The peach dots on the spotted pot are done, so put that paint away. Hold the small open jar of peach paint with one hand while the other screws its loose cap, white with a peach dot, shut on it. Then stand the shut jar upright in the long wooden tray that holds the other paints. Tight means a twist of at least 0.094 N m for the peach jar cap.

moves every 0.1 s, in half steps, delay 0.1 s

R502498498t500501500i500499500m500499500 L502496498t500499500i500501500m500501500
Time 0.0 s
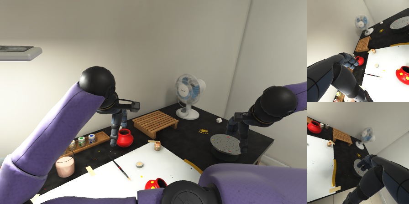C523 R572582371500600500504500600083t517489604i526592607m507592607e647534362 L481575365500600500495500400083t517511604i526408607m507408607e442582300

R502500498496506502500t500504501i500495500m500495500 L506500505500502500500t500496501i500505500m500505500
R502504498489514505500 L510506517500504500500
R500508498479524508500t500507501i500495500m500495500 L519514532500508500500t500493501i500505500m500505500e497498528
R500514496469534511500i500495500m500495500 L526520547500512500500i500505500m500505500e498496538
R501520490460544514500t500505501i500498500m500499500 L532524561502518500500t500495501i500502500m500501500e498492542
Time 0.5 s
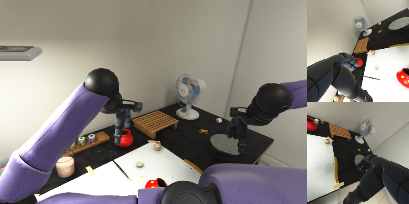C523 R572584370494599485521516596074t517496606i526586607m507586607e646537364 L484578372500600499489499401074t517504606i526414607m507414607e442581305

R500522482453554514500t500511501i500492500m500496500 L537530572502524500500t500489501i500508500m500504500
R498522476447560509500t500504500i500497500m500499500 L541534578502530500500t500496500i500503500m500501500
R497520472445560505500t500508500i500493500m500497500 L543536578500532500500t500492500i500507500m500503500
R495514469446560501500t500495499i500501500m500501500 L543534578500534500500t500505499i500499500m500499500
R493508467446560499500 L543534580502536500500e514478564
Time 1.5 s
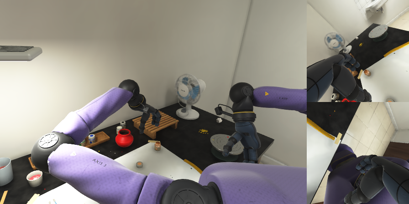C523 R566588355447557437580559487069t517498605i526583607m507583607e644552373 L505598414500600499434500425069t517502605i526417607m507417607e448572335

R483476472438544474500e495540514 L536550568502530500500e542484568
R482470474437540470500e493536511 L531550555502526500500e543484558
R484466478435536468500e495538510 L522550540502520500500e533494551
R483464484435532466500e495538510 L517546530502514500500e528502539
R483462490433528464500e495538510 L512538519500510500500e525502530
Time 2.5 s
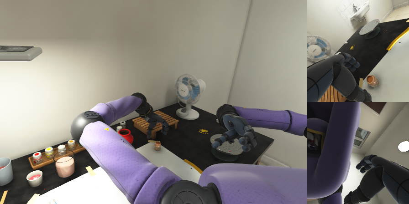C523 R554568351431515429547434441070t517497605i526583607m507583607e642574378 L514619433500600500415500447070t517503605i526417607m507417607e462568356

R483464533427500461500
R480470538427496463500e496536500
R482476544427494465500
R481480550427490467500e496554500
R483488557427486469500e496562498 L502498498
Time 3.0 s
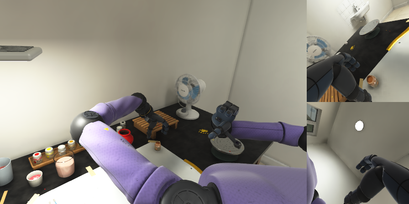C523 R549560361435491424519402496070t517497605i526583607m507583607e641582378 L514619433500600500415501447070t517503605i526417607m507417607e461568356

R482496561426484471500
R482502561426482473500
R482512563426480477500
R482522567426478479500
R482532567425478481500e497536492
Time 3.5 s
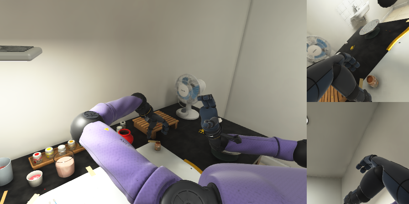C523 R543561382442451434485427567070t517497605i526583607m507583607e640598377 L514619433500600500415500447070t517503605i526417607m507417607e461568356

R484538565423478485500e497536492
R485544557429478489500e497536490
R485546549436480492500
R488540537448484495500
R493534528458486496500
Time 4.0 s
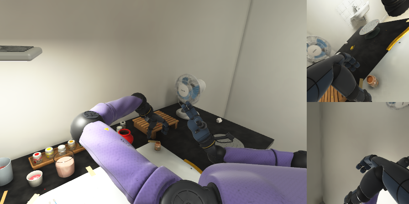C523 R538573398446424463463482591070t517497605i526583607m507583607e639607374 L514619433500600500415500447070t517503605i526417607m507417607e461568356

R496526520468490497500
R497518514478494498500
R499508506488498499500
hold
R502498498498500500500
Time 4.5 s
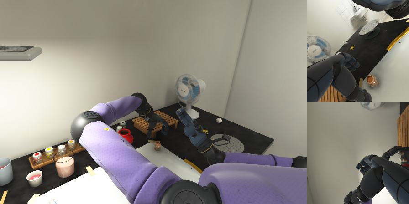C523 R537578402447419475457500590070t517497605i526583607m507583607e640611373 L514619433500600500415500447070t517503605i526417607m507417607e461568356

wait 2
R502496496
hold
L504494496
L505492494
L502494496
hold
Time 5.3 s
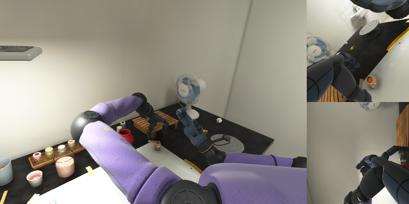C523 R537578402447419475457501590070t517497605i526583607m507583607e640611373 L515618433500600500415500447070t517503605i526417607m507417607e461568356

hold
L507510495t500494500i500505500m500505500
L509524493
L511538493i500505500m500505500e507502509
L511544493t500495500i500505500m500505500e509502511
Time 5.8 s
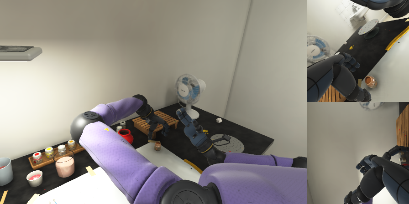C523 R537578402447419475457501590070t517497605i526583607m507583607e640611373 L515621432500600500415500447063t517499606i526420607m507420607e461568356

L511544493t500495500i500505500m500505500e509504511
L505540494t500495500i500505500m500505500e511508515
L502528496t500495500i500505500m500505500e509508513
L502514496t500495500i500505500m500505500
L502504498t500496500i500505500m500505500
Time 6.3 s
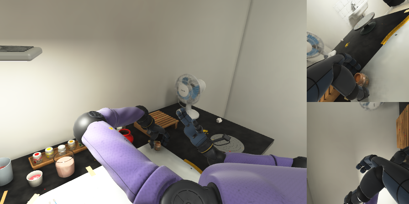C523 R537578402447419475457501590070t517497605i526583607m507583607e640611373 L517633431500600500415500447049t517492605i526427607m507427607e463569358

Lt500496500i500505500m500505500
Lt500496500i500505500m500505500
Lt500496500i500505500m500505500
Lt500496500i500505500m500505500
Lt500496500i500505500m500505500
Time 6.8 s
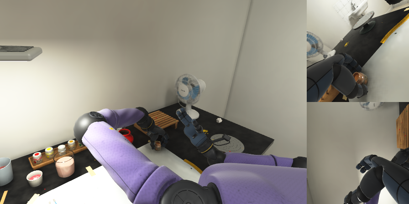C523 R537578402447419475457501590070t517497605i526583607m507583607e640611373 L517634432501600500415501447035t517486605i526435607m507435607e463569358

Lt500496500i500505500m500505500
Lt500496500i500505500m500505500
Lt500496500i500505500m500505500
Lt500501500i500506500m500500499
Lt500499500i500502500m500501500
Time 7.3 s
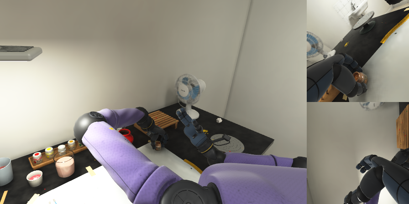C523 R537578402447419475457501590070t517497605i526583607m507583607e640611373 L517634432501600500415501447026t517483606i526441607m507441607e463569358

Lt500492499i500504498m500502499
Lt501486497i500508497m500504498
Lt501483496i500511496m500505498
Lt501484496i500511496m500507498
hold
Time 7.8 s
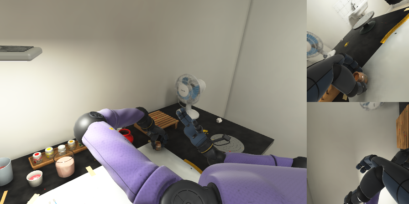C523 R537578402447419475457501590070t517497605i526583607m507583607e640611373 L517634432501600500415501447024t518481605i526442606m507442607e463569358

hold
hold
hold
hold
hold
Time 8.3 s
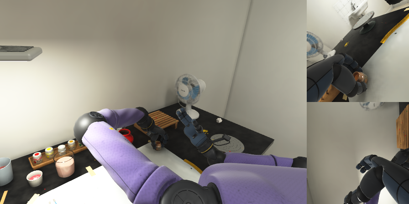C523 R537578402447419475457501590070t517497605i526583607m507583607e640611373 L517634432501600500415501447024t518481605i526442606m507442606e463569358

hold
Rt500502500i500499500m500499500 L502494496
Rt500504501i500498500 L502486496
Rt500512501i500492500m500496500 L502476496
Rt500504500i500498500m500499500 L502462496500502500500
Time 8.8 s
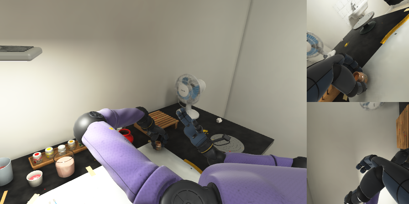C523 R537578402447419475457501590067t517500606i526582607m507582607e640611373 L517633431500600500415500447024t518481605i526442606m507442606e463568357

Rt500511500i500492500m500496500 L504450496
Rt500496499i500499500m500499500 L504436496500504500500
L505426494500506500500
Ri500502500m500502500 L505416492500506500500
Ri500501500m500501500 L505408492500506500500
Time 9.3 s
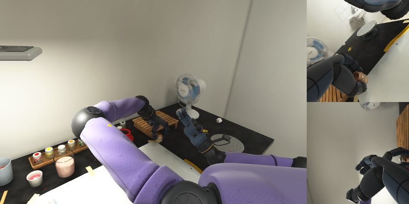C523 R537578402447419475457501590059t517503606i526578607m507578607e640611373 L517617431501600500413501450024t518481605i526442606m507442606e463562355

L507406491500508500500
L507408489500508502500
L507408487500508500500
L509408485500510500500
L512410483500510500500
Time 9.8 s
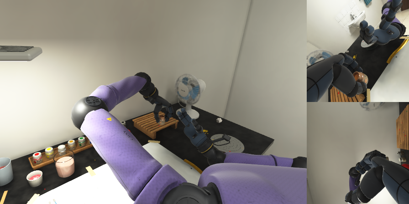C523 R537578402447419475457501590062t517502605i526579607m507579607e640611373 L519592428500600500410500456024t518481605i526442606m507442606e465554354

L514410481500508500500
L516412477500508500500
L519414470500508500500
L526424458500508500500
L533434449500508500500
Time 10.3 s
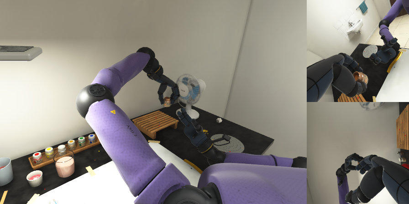C523 R537578402447419475457501590062t517502605i526579607m507579607e640611373 L523569422500600500407500464024t518481605i526442606m507442606e469545352

L538454441500506500500
L540474439500506500500
L537488445
L533498451500504500500
L528500460
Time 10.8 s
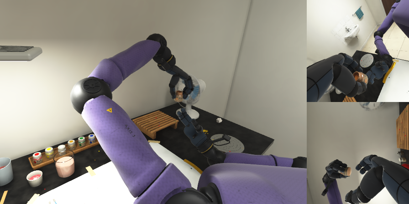C523 R537578402447419475457501590062t517502605i526579607m507579607e640611373 L532561408500600500405500469024t518481605i526442606m507442606e467541347

L521500468
L516500477
L510500483500502500500
L507498491
hold
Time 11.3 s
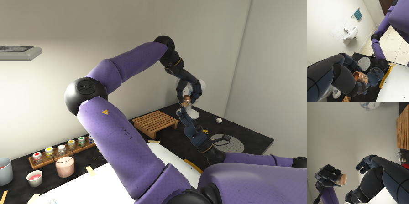C523 R537578402447419475457501590062t517502605i526579607m507579607e640611373 L536562401500600500404500471024t518481605i526442606m507442606e466541345

hold
hold
hold
hold
hold
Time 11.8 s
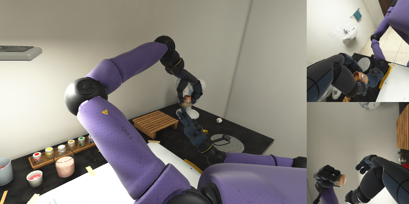C523 R537578402447419475457501590062t517502605i526579607m507579607e640611373 L536562401500600500404500471024t518481605i526442606m507442606e466541345

R504494496
hold
R502494496
Re498492504
hold
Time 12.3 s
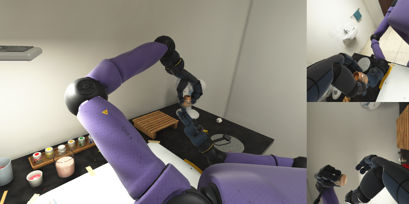C523 R538577402447419475457501590062t517502605i526579607m507579607e640611373 L536562401500600500404500471024t518481605i526442606m507442606e466541345

hold
hold
hold
hold
hold
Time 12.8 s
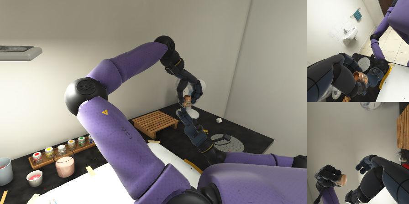C523 R537577402447419475457501590062t517502605i526579607m507579607e640610373 L536562401500600500404500471024t518481605i526442606m507442606e466541345

hold
hold
hold
hold
hold
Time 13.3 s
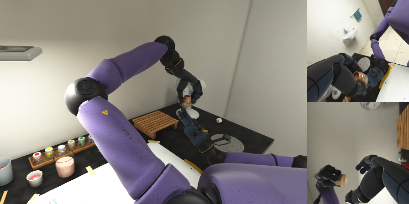C523 R537577402447419475457501590062t517502605i526579607m507579607e640610373 L536562401500600500404500471024t518481605i526442606m507442606e466541345

Rt500506500i500495500m500495500 L506506497t501481495i500513495m500508498
L512518497t502474492i500518493m500510497
Rt500506500 L516528498t502473491i500519492m500511496
Rt500505500i500495500m500495500 L516534498t502472491
Rt500505500i500495500m500495500 L510536497i500519492
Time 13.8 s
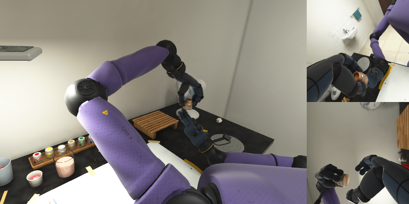C523 R537577402447419475457501590052t517507605i526574607m507574607e640610373 L538566401500600500404500471023t518481606i526443606m507443606e466542345

Rt500505500i500495500m500495500 L506534497
Rt500504500i500495500m500495500 L504522498t502471490i500520492m500512496
Rt500504500i500495500m500495500 L502512498
Rt500504500i500495500m500495500
Rt500504500i500495500m500495500
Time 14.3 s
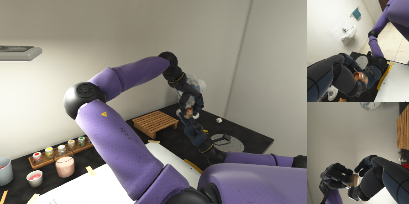C523 R537577402447419475457501590038t517513605i526567607m507567607e640610373 L540574401500600500404500471022t518481606i526443607m507443607e464544346

Rt500504500i500494500m500494500
Rt500498500i500494500m500494500
Rt500498500i500494500m500494500
Ri500494500m500494500
Ri500494500m500494500
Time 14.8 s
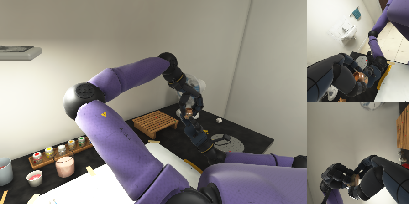C523 R538577402447419475457501590029t517513605i526558607m507558607e640610373 L539574401500600500404500471022t518481606i526443607m507443607e464544346

Ri500500499m500494500 Lt501473491i500518492m500511496
Ri500501499m500494499 Lt501478494i500515494m500509497
Rm500493499 Lt501475493i500517494m500510497
Rm500494499 Lt501473491i500519492m500511496
Lt502470490i500520491m500513496
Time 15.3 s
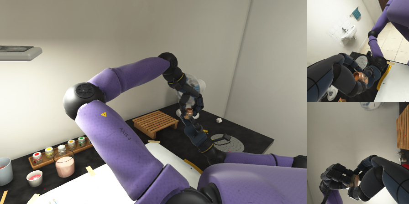C523 R537577402447419475457501590028t517512606i526556607m507556607e640610373 L540574401500600500404500471023t518481606i526443607m507443607e464544346

Li500521491
hold
Rm500496500
Rt501513498i500493497m500495498
Rt502523496i500486494m500492497
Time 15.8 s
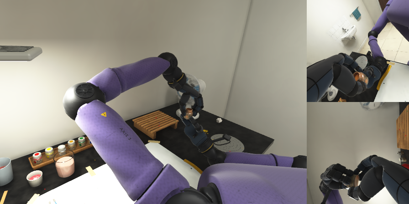C523 R537577402447419475457501590028t517513605i526556607m507556607e640610373 L540574401500600500404500471022t518481606i526443607m507443607e464544346

Rt502530492i500481491m500489496
Rt503529492i500481491m500489496
Ri500480491m500488496 Lt501476493i500516493m500510496
Rt504528492 Lt501474492i500517492m500511496
Rt504529491m500487495 Lt502470490i500520491m500512495
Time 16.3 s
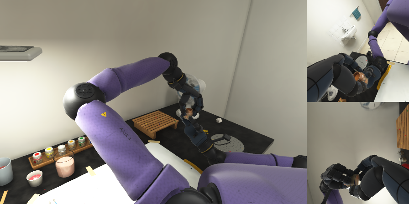C523 R537577402447419475457501590023t515516605i526555607m507555607e640610373 L540574401500600500404500471023t518481606i526443607m507443607e464544346

Rt504530491i500478490m500486495 Lt502469489i500521490m500513495
hold
hold
hold
hold
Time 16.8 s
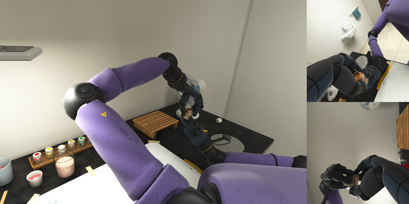C523 R537577402447419475457501590023t515516605i526555607m507555607e640610373 L540574401500600500404500471022t518481606i526444607m507443607e464544346

hold
hold
hold
hold
hold
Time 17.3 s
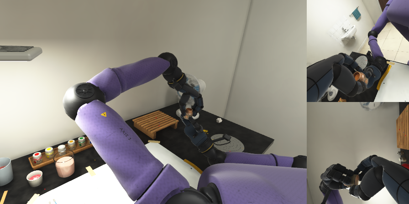C523 R537577402447419475457501590023t515516605i526555607m507555607e640610373 L540574401500600500404500471022t518481606i526444607m507444607e464544346

hold
hold
hold
hold
hold
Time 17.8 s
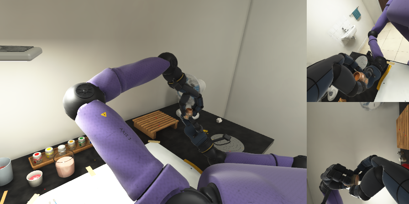C523 R537577402447419475457501590023t515516605i526555607m507555607e640610373 L540574401500600500404500471022t518481606i526444607m507444607e464544346

hold
hold
hold
hold
hold
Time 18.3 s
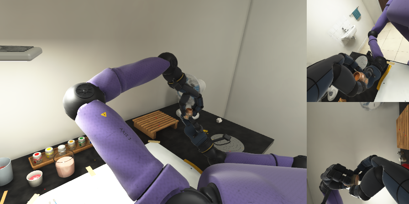C523 R537577402447419475457501590023t515516605i526555607m507555607e640610373 L540574401500600500404500471022t518481606i526444607m507444607e464544346

hold
hold
hold
hold
hold
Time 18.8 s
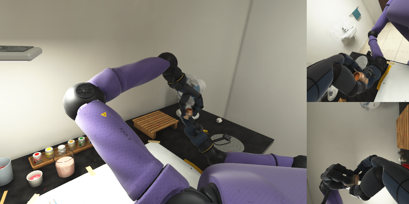C523 R537577402447419475457501590023t515516605i526555607m507555607e640610373 L540574401500600500404500471022t518481606i526444607m507444607e464544346

hold
hold
Lt502471490i500519491m500512495
Lt500483496i500509496m500503498
Lt499500499i500494499m500492499
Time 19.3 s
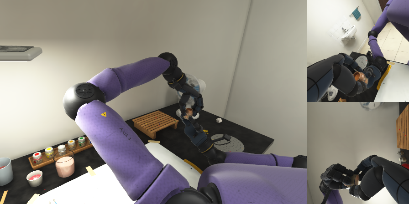C523 R537577402447419475457501590023t515516605i526555607m507555607e640610373 L540574401500600500404500471022t518481606i526443607m507443607e464544346

Lt499508499i500487499m500491499
Lt499510499i500486499m500489499
Ri500479490m500486495 Lt499510500m500490500
Rt505524494i500483493m500489496 Lt499505500i500495500m500495500
Lt500501500i500499500m500499500
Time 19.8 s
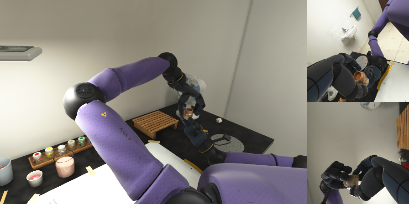C523 R537577402447419475457501590023t514516605i526554607m507554607e640610373 L539574401500600500404500471044t517490605i526430606m507430606e464544346

Rm500488496 L502494496t500499500
L502486496
L502472496
L500454498
L486446497500498500500
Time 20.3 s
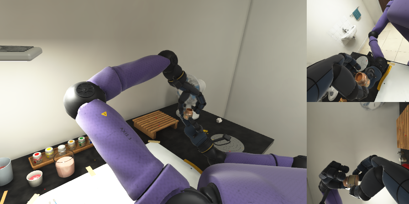C523 R537577402447419475457501590023t514516606i526554608m507554608e640610373 L539570401500600500404500471046t517490605i526429606m507429606e466542346

L454454496
L424472495500496500500
L408496495500492500500
L408522495500492500500
L418548496500492500500
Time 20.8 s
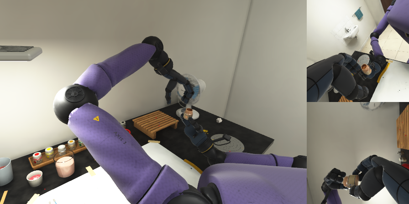C523 R537577402447419475457501590023t514516606i526554608m507554608e640610373 L522563401501600500406501466046t517490605i526429606m507429606e458548338

L432568496500490502500
L446582497500488502500
L458590498500488502500
L464594499500490500500
L466594497500490500500
